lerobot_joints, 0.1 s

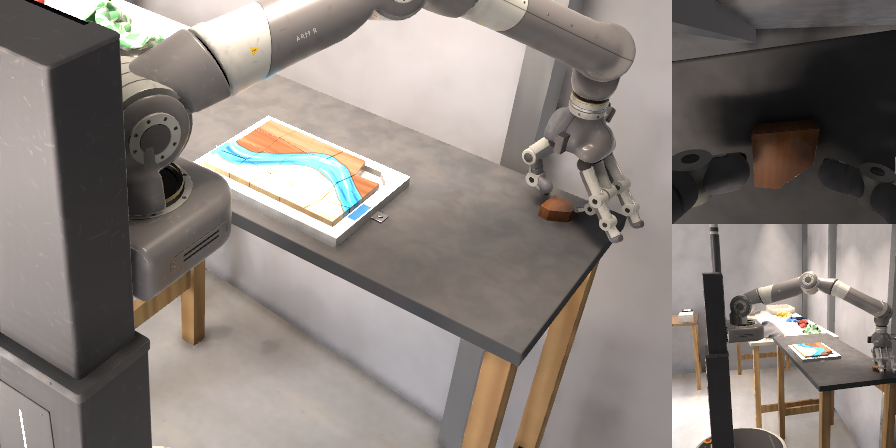R joints 20 67 -26 52 4 77 37, 689 -383 33, 0 0 -100, -19 -98 0, 47, tips 0 -36 158, 30 125 157, 0 34 160, -30 122 160. Torso joints 771. Base. Camera -679 -729 926, 70 40 -59, 55 -83 9
{"j1.pos": 20.2, "j2.pos": 67.1, "j3.pos": -25.8, "j4.pos": 51.8, "j5.pos": 4.2, "j6.pos": 77.4, "j7.pos": 37.0, "grip.pos": 31, "thumb_x.pos": 0.0, "thumb_y.pos": -35.8, "thumb_z.pos": 158.2, "index_x.pos": 30.3, "index_y.pos": 124.7, "index_z.pos": 156.9, "middle_x.pos": 0.0, "middle_y.pos": 34.0, "middle_z.pos": 160.3, "ring_x.pos": -30.3, "ring_y.pos": 121.6, "ring_z.pos": 159.8, "t1.pos": 771.1, "forward.pos": 0.0, "left.pos": 0.0, "turn_left.pos": 0.0}

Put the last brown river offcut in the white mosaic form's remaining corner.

{"j1.pos": 20.3, "j2.pos": 67.7, "j3.pos": -25.7, "j4.pos": 51.7, "j5.pos": 4.5, "j6.pos": 76.7, "j7.pos": 37.3, "grip.pos": 31, "thumb_x.pos": 0.0, "thumb_y.pos": -36.8, "thumb_z.pos": 158.2, "index_x.pos": 30.3, "index_y.pos": 125.2, "index_z.pos": 156.9, "middle_x.pos": 0.0, "middle_y.pos": 33.0, "middle_z.pos": 159.3, "ring_x.pos": -30.3, "ring_y.pos": 124.6, "ring_z.pos": 156.8, "t1.pos": 771.2, "forward.pos": 0.0, "left.pos": 0.0, "turn_left.pos": 0.0}
